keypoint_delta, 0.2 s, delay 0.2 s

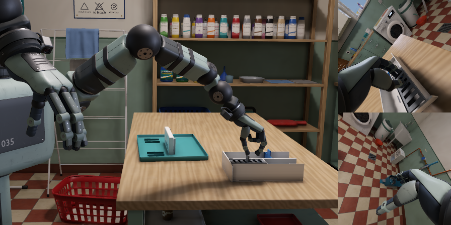R -159 137 540, 0 100 0, 84 0 -54, 81, tips 13 -10 103, 18 89 104, 3 90 105, -11 90 102. L 252 330 1133, 2 100 -3, -100 2 -3, 16, tips 13 -25 104, 20 -54 105, 5 -54 105, -8 -34 56. Base. Camera 419, 0 19 98, 100 -1 0

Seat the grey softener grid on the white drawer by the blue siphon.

R500500500 L506516490t500501500i500500500m500500500r500500500 B500500500
